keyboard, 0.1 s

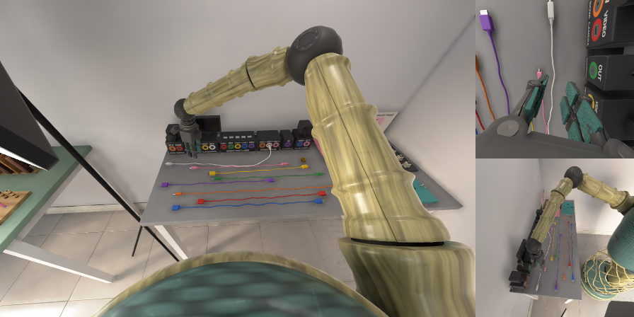R -220 556 608, -3 100 0, 29 1 96, 34. Base. Camera 645, 0 71 71, 100 0 0

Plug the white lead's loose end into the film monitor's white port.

> a26 s3 q5
